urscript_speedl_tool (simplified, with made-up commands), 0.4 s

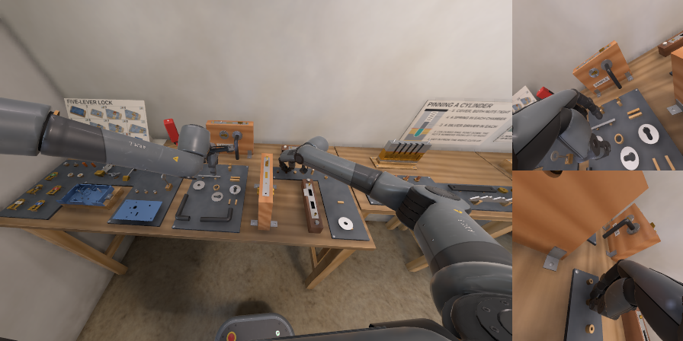R 150 582 587, 13 97 19, -83 0 55, 0, tips 17 39 124, 24 55 125, 6 56 125, -13 40 63. L -161 449 466, 0 100 0, 19 0 -98, 25, tips 17 -18 123, 26 -75 125, 6 -44 74, -13 -40 67. Base. Camera 613, 0 71 70, 100 0 0

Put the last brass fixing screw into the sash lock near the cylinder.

right: speedl(in_tool([-0.008, 0.001, -0.037, 0.00, 0.00, 0.00]), a=5)
right: rq_move(255)
right: set_thumb([0.000, 0.000, 0.000])
right: set_index([0.000, 0.000, 0.000])
right: set_middle([0.000, 0.000, 0.000])
right: set_ring([0.000, 0.000, 0.000])
left: speedl(in_tool([0.000, 0.000, 0.000, 0.00, 0.00, 0.00]), a=5)
left: rq_move(187)
left: set_thumb([0.000, 0.000, 0.000])
left: set_index([0.000, 0.000, 0.000])
left: set_middle([0.000, 0.000, 0.000])
left: set_ring([0.000, 0.000, 0.000])
set_base([0.000, 0.000, 0.000])
